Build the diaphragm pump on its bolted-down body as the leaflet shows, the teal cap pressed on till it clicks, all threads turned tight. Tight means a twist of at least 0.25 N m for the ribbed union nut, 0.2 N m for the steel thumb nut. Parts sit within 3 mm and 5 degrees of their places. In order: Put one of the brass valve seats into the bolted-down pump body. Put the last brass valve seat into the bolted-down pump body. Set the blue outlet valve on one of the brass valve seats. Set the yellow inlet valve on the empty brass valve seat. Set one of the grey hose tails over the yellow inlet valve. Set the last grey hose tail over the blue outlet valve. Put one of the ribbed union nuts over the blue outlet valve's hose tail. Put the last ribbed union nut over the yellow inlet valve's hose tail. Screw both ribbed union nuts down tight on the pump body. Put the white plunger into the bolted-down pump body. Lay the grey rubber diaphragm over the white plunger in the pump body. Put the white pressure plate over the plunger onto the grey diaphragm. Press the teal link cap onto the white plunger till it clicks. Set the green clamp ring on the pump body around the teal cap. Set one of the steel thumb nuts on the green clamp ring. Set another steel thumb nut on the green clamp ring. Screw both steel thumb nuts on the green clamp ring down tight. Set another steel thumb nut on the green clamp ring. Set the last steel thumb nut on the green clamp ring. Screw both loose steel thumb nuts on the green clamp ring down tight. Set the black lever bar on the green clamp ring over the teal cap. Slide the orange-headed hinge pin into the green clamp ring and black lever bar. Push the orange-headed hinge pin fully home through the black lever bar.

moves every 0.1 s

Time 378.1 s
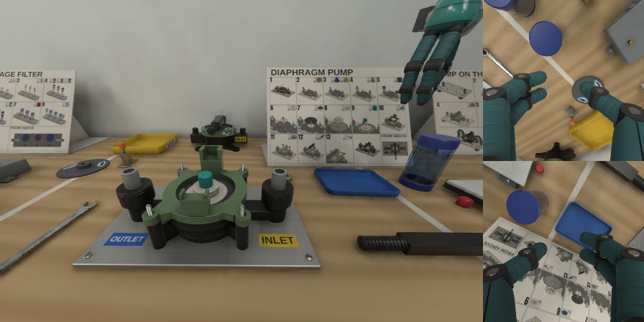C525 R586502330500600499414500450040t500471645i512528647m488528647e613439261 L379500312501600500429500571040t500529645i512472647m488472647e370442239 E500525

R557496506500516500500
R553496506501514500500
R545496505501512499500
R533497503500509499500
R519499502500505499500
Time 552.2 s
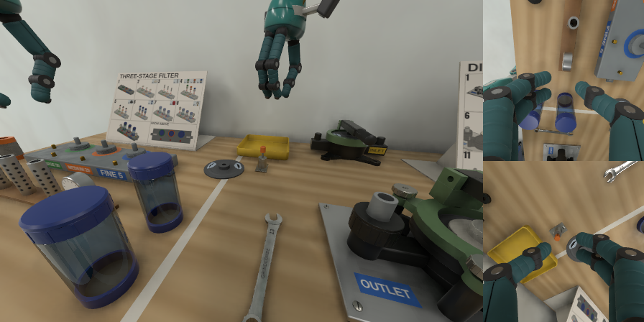C525 R519500339500600500430500429030t500476645i512523646m488523647e570449286 L423500306500600501518499598029t500523645i512477647m488477647e375444249 E500525

hold
R499511506503500503500m500499500
R498523512507500507500
R498533516510499510500
R497536517511499511500
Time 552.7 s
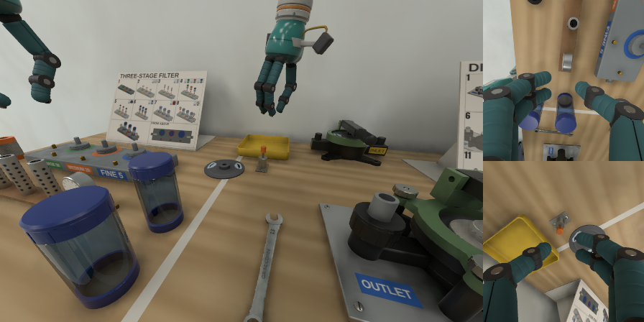C525 R518511345489599511430500428029t500476645i512523646m488522647e575454286 L423500306500600501518499598029t500523645i512477647m488477647e375444249 E500525

R497536515510500510500
R498532511508500508500
R499526506505499505500
R500520503
R500511501
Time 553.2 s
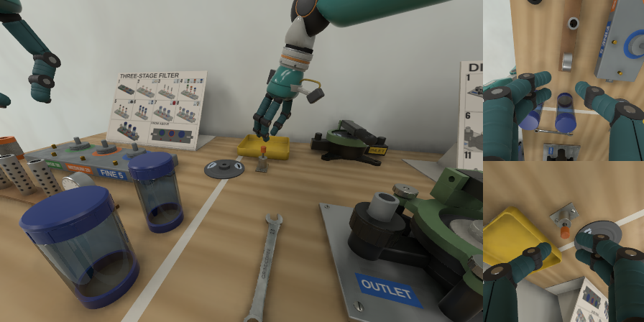C525 R517525350479596520431500428029t500476645i512523646m488522647e582465285 L423500306500600501518499598029t500523645i512477647m488477647e375444249 E500525

hold
hold
hold
R499511501t500501500m500499500
R497521503500501500500t500505499i500497500m500496499
R496523504t500501500i500499500m500499500
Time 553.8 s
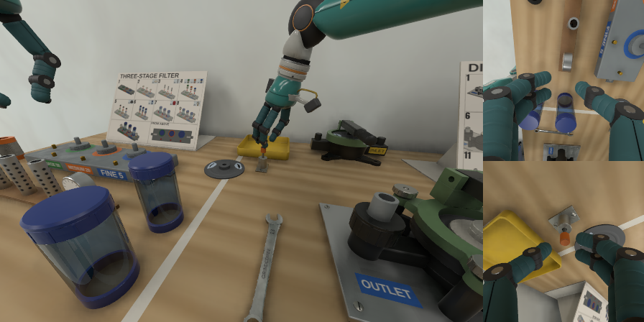C525 R516531350479596520431500428028t500478645i512523646m488521647e580468286 L423500306500600500518499598029t500523645i512477647m488477647e375444249 E500525

R497517504t500505499i500496499m500496499
R498510501t500499501i500499501m500501501
hold
Ri500501501
Rt500504500i500496500m500496500
Rt500505500i500494500m500494500
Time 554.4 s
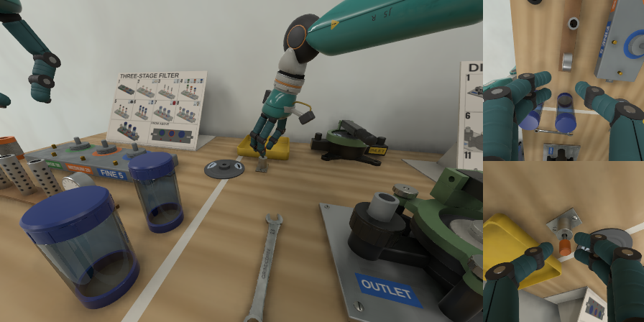C525 R515535351479596521430500428025t500479646i512521647m488521647e579470286 L423500306500600501518499598029t500523645i512477647m488477647e375444249 E500525

Rt500505500
Rt500505500i500494500m500494500
Rt500505500i500494500m500494500
Rt500501500i500499500m500498500
Rt500505498i500496498m500496498
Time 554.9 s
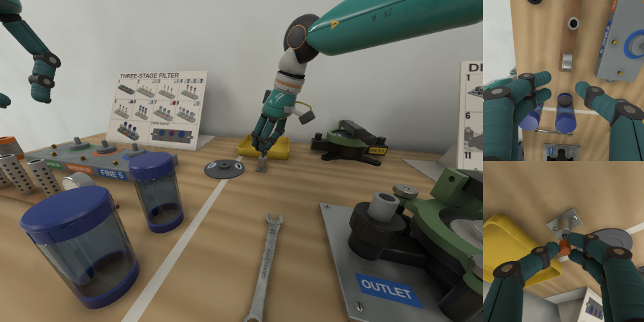C525 R515535351479596521430500428009t500486646i512512647m488513647e579470286 L423500306500600501518499598029t500523645i512477647m488477647e375444249 E500525

Rt500508497i500494497m500493497
Rt500506498i500495498m500495498
Rt500503499i500498500m500496499
Rt500504499i500498500m500495499
Rt500505498m500494498
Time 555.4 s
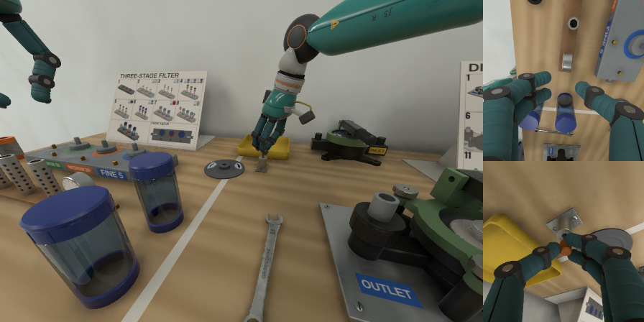C525 R515535351479596521430500428006t500488645i512510646m488512647e579470286 L423500306500600501518499598029t500523645i512477647m488477647e375444249 E500525

Ri500497499
R500498500t500507497i500496498m500493497
R500484500
R500469501500498499500t500506498i500496499
R500461500501490497500
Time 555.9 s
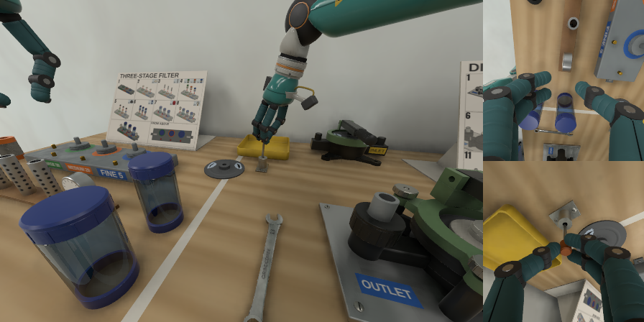C525 R515526351479596520433501426005t500488645i512509646m488511647e579467286 L423500306500600501518499598029t500523645i512477647m488477647e375444249 E500525

R499463500503481495500
R500470500505468492500
R501479500506458489500
R501485498506453488500
R503488496506453489500t500508496i500496498m500492497
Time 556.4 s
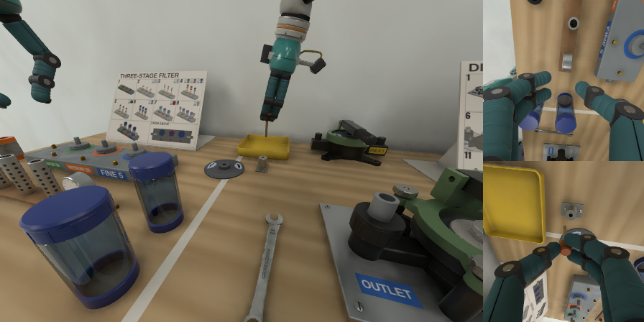C525 R516513350483597516498516401005t500488645i512509646m488511646e576459286 L423500306500600500518500598029t500523645i512477647m488477647e375444249 E500525

R506489494506453489500t500509496
R509490492505452489500i500495498
R511491489504451490500m500491497
R513491487504451491500
R515492486504452492500
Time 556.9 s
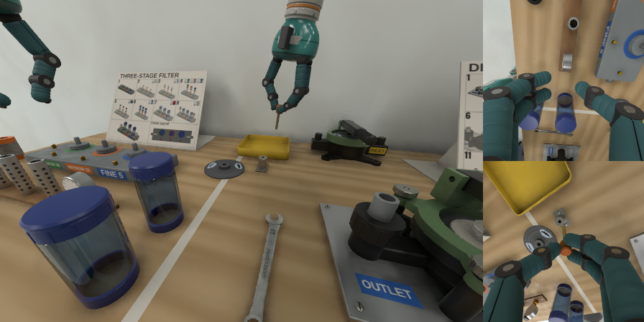C525 R522507345488599512579517441004t500489645i512508646m488511647e580456285 L423500306500600501518499598029t500523645i512477647m488477647e375444249 E500525

R516493485503452492500
R515494485502451492500
R514494486502451492500
R514495487501452493500
R514494487501451494500
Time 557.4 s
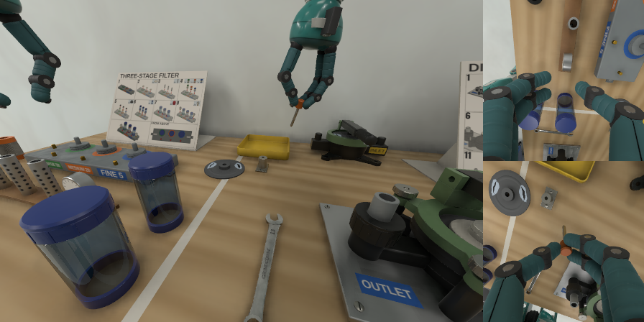C525 R530504337493600507595505529004t500489645i512508646m488511647e587454282 L423500306500600501518499598029t500523645i512477647m488477647e375444249 E500525

R514494487501451494500
R514495487500451494500
R514495487499451495500
R513494486499451496500
R513494487498451496500
